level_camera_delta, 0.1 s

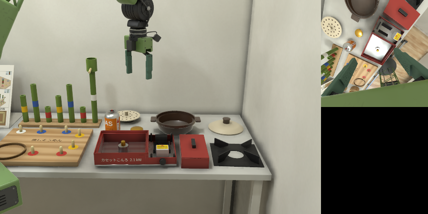R -81 349 1298, 0 100 0, 69 0 -72, 104. Base. Camera 668, 0 35 94, 100 -1 0

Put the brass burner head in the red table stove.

R500500500500500500500 B513487529
